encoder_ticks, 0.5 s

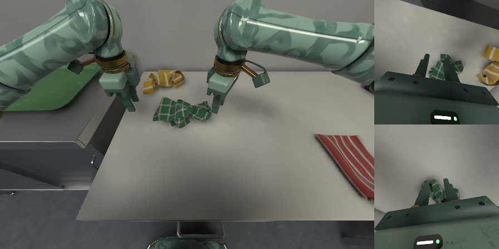R joints 118 28 -88 100 136 -117 54, 534 -101 922, 5 -1 -100, -84 54 -5, 35. L joints 105 38 -70 104 141 -137 27, 540 176 929, 6 1 -100, 100 -1 6, 36. Torso joints 168. Base. Head 0 50. Camera 225 0 1194, 64 0 -77, 0 -100 0
3388,2369,1048,3186,3601,720,2662,35,3242,2479,1253,3228,3656,487,2350,36,168,0,0,2048,2047,2617

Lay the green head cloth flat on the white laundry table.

3335,2187,1030,2982,3554,766,2756,35,3174,2370,1262,3091,3564,502,2293,36,168,0,0,2048,2047,2617
